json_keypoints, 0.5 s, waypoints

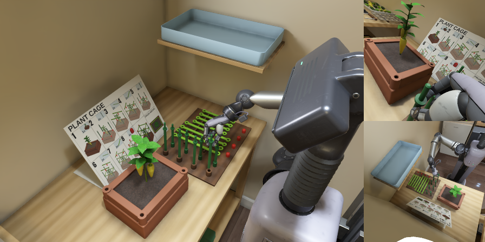R 358 -274 946, -15 44 -88, 95 32 0, 0, tips 12 30 104, 13 49 105, 5 37 60, -9 31 54. Base. Camera 87 392 1657, 39 -65 -65, -85 -52 1
{"arm": {"points": [375.6, -327.2, 1052.3, 348.0, -277.2, 946.2, 367.4, -270.7, 946.2], "thumb": [12.4, 29.8, 104.3], "index": [13.3, 48.6, 105.4], "middle": [5.4, 36.9, 59.5], "ring": [-8.6, 30.8, 53.7]}, "base": [0.0, 0.0, 0.000]}

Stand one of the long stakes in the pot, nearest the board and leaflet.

{"arm": {"points": [534.6, -241.8, 1151.5, 507.2, -190.7, 1045.9, 526.5, -184.3, 1045.9], "thumb": [13.4, 37.8, 101.9], "index": [14.1, 41.2, 103.0], "middle": [5.3, 36.8, 59.3], "ring": [-8.7, 30.8, 53.7]}}
